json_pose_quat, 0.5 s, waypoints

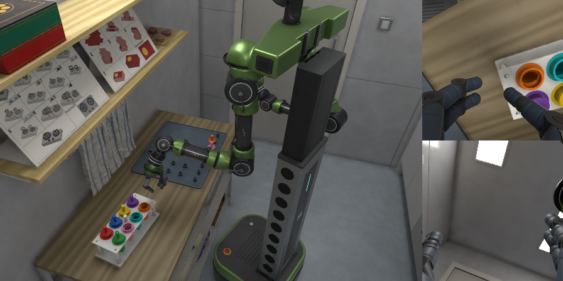R 303 -222 1352, 19 -1 98, -98 1 19, 126, tips 0 -75 146, 12 74 147, -12 74 147. L 354 453 953, -2 0 -100, 17 99 0, 28, tips 0 23 146, 12 -22 147, -12 -22 146. Base. Camera -518 1155 2122, 48 -61 -63, -78 -63 1
{"right": {"position": [0.303, -0.222, 1.352], "rotation": [0.707, 0.072, 0.067, 0.701], "gripper": 0.126, "thumb": [0.000, -0.075, 0.146], "index": [0.012, 0.074, 0.147], "middle": [-0.012, 0.074, 0.147]}, "left": {"position": [0.354, 0.453, 0.953], "rotation": [0.008, -0.084, -0.996, 0.002], "gripper": 0.028, "thumb": [0.000, 0.023, 0.146], "index": [0.012, -0.022, 0.147], "middle": [-0.012, -0.022, 0.146]}, "base": [0.000, 0.000, 0.000]}

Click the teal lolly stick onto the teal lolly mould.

{"right": {"rotation": [0.707, 0.071, 0.068, 0.701]}, "left": {"position": [0.379, 0.239, 0.930], "rotation": [0.003, -0.331, -0.944, 0.003]}}
